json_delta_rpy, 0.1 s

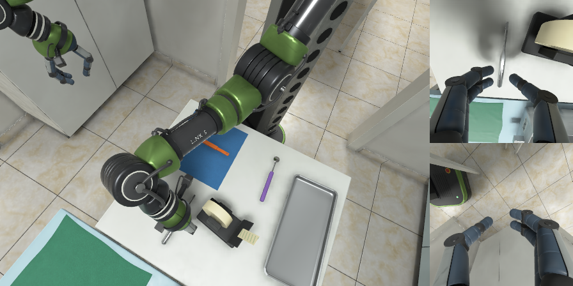R 679 -64 141, 0 0 -100, 100 0 0, 29, tips 0 -23 145, 12 22 146, -12 22 146. L 612 419 68, 1 -2 -100, -50 87 -2, 26, tips 0 22 145, 12 -21 147, -12 -21 147. Base. Camera 603 524 669, -27 -36 -89, -86 50 7

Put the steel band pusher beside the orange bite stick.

{"left": {"position": {"x": -0.6, "y": -0.3, "z": -10.5}}}
